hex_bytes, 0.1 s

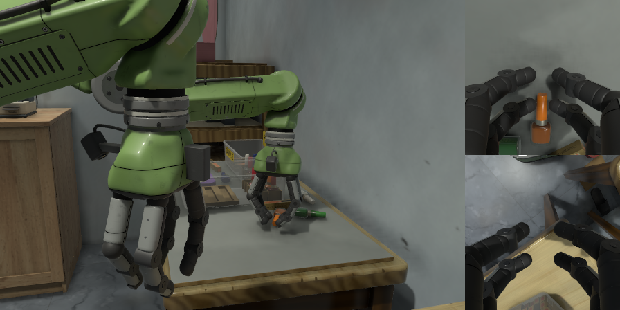R -71 203 336, -1 100 0, 38 0 92, 24, tips 18 -20 147, 18 20 147, -18 20 146, -18 -20 146. L 91 299 698, -4 99 -12, -95 0 31, 15, tips 18 17 146, 18 -15 145, -18 -14 146, -18 15 146. Base. Camera 337, 0 23 97, 100 -1 0

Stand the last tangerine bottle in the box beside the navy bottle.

800800800800800800CE98008008008008008008008008008008008008017FD82B800800800D97800800800800800800800800800800800800800800800
